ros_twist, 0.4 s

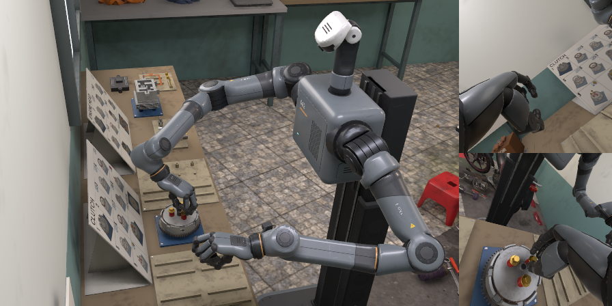R 518 -26 96, -5 4 -100, -84 54 6, 15, tips 17 32 123, 25 63 124, 6 64 124, -13 40 66. L 529 307 198, 64 -12 -76, -74 14 -66, 13, tips 17 -26 108, 26 -67 110, 6 -44 75, -13 -40 67. Base. Camera 731 1221 1154, -23 -80 -55, -97 25 4

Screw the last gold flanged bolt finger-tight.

right_twist: {linear: {x: 0.002, y: 0.001, z: -0.006}, angular: {x: -0.01, y: -0.02, z: 0.56}}
right_gripper: {position: 0.004}
right_thumb: {thumb_x: 0.000, thumb_y: 0.012, thumb_z: 0.000}
right_index: {index_x: -0.003, index_y: -0.015, index_z: 0.000}
right_middle: {middle_x: 0.000, middle_y: -0.017, middle_z: 0.000}
right_ring: {ring_x: 0.000, ring_y: 0.000, ring_z: -0.003}
left_twist: {linear: {x: 0.000, y: 0.000, z: 0.000}, angular: {x: 0.00, y: 0.00, z: 0.00}}
left_gripper: {position: 0.013}
left_thumb: {thumb_x: 0.000, thumb_y: 0.000, thumb_z: 0.000}
left_index: {index_x: 0.000, index_y: 0.000, index_z: 0.000}
left_middle: {middle_x: 0.000, middle_y: 0.000, middle_z: 0.000}
left_ring: {ring_x: 0.000, ring_y: 0.000, ring_z: 0.000}
cmd_vel: {linear: {x: 0.000, y: 0.000}, angular: {z: 0.000}}
